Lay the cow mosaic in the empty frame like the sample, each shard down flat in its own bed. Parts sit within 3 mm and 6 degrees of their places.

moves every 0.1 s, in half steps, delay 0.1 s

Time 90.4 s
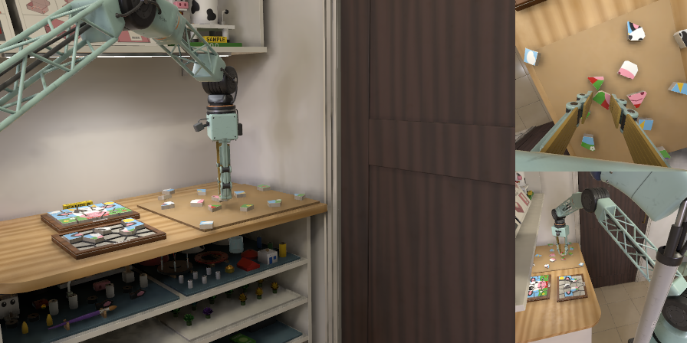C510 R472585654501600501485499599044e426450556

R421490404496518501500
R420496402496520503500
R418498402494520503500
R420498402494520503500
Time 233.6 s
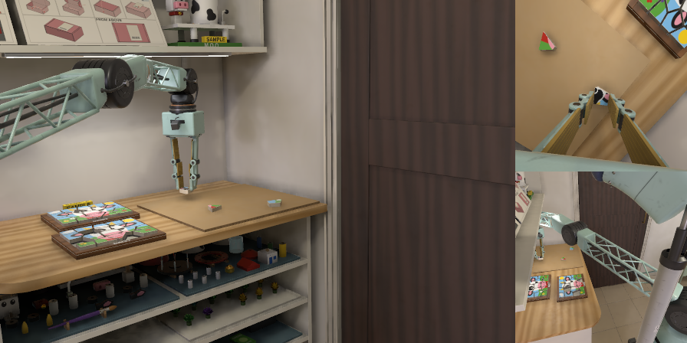C510 R447587691499600500405499532036e414497578

R588498434500474498500
R561496427500478498500
R532494424500480498500
R502494418499480496500
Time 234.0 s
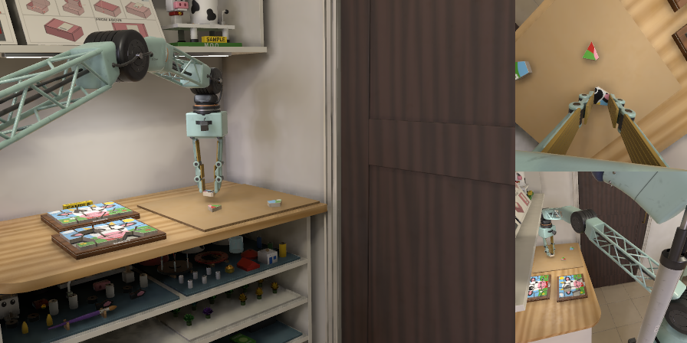C510 R463587677498600500401498514036e421475568

R473494415499480496500
R448496411498478498500
R425496407496474501500
R409496406494470501500
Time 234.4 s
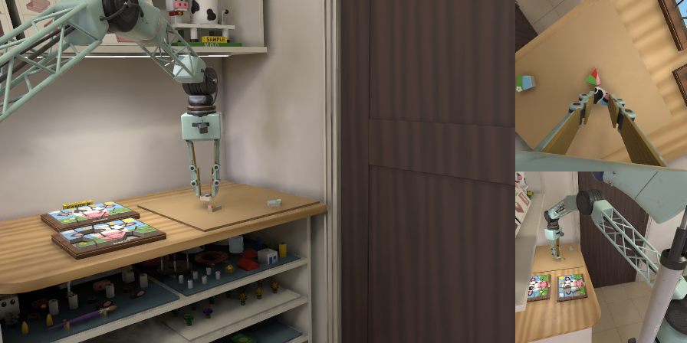C510 R457586659501600502400501498036e415448556

R401496405494470501500
R397498408492470501500
R395498410492470503500
R398498412492470503500
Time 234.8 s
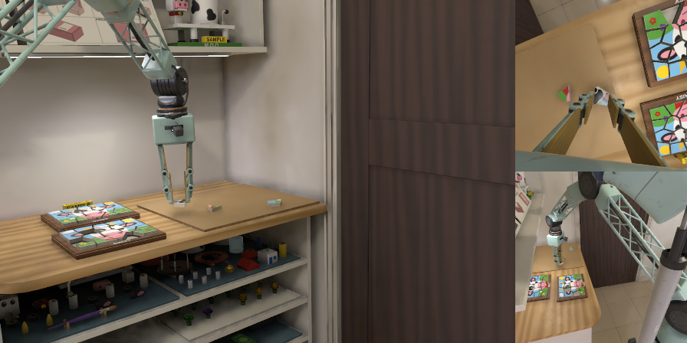C510 R436586639502600502403502476036e403429546

R400498412494470503500
R399500410494470503500
R401498407494470503500
R403498405495470505500
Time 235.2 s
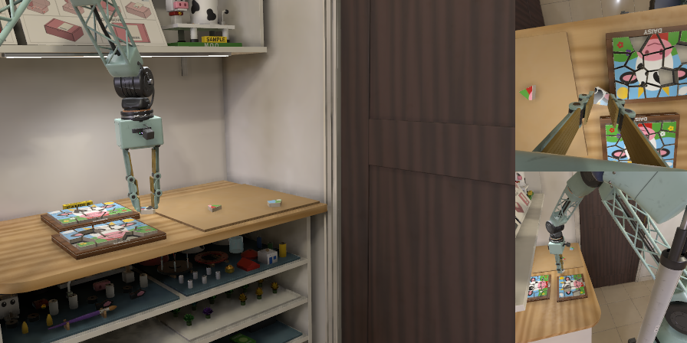C510 R415585620502600502411503454036e391416536

R406500402495472505500
R413504405494472503500
R427504417494476503500
R442504433494480503500
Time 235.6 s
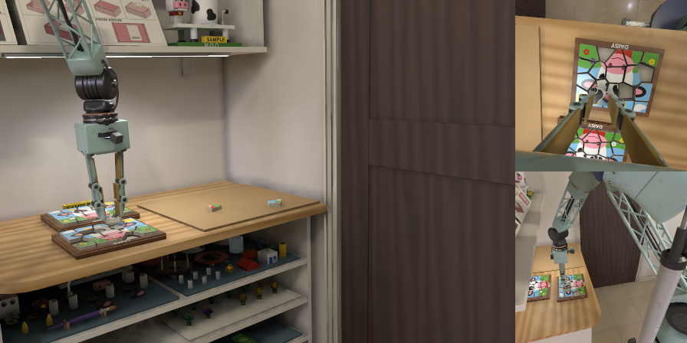C510 R394585598502600502424503435036e381406527

R462504454494486503500
R477504473494492503500
hold
R498502500
